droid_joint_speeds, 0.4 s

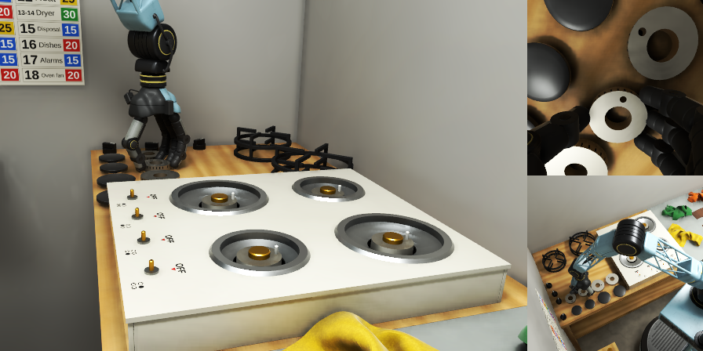R joints -36 49 -7 99 11 32 12, 649 347 25, 0 1 -100, 98 17 0, 63, tips 0 -40 175, 30 35 177, 0 45 178, -30 35 177. Torso joints 589. Camera 110 -737 365, 60 74 -30, 78 -62 4

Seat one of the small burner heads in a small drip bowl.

[0.00, -0.03, -0.01, 0.01, 0.00, 0.02, 0.02, 0.69, 0.000, 0.005, 0.000, 0.000, -0.005, -0.002, 0.000, -0.011, -0.001, 0.000, -0.006, 0.000, 0.000]
